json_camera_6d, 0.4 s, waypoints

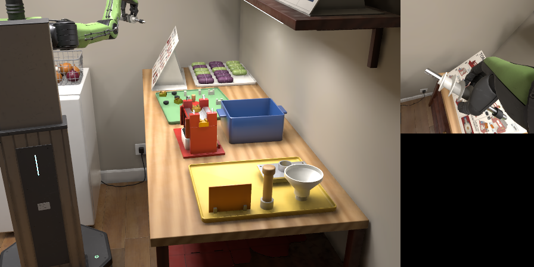R -382 -619 2400, -9 90 43, 58 -30 75, 37, tips 15 21 124, 24 73 125, 6 73 125, -11 43 56. Base. Camera 763, -1 -91 -40
{"arm": {"position": [-0.382, -0.619, 2.400], "rotation": [-0.808, -0.319, 0.496, 0.582, -0.304, 0.754], "gripper": 0.037, "thumb": [0.015, 0.021, 0.124], "index": [0.024, 0.073, 0.125], "middle": [0.006, 0.073, 0.125], "ring": [-0.011, 0.043, 0.056]}, "base": [0.000, 0.000, 0.000]}

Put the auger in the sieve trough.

{"arm": {"position": [-0.381, -0.619, 2.396], "rotation": [-0.808, -0.320, 0.494, 0.582, -0.312, 0.751], "gripper": 0.022, "thumb": [0.017, 0.042, 0.118], "index": [0.023, 0.062, 0.123], "middle": [0.005, 0.063, 0.122], "ring": [-0.010, 0.042, 0.056]}, "base": [-0.106, 0.007, -0.142]}
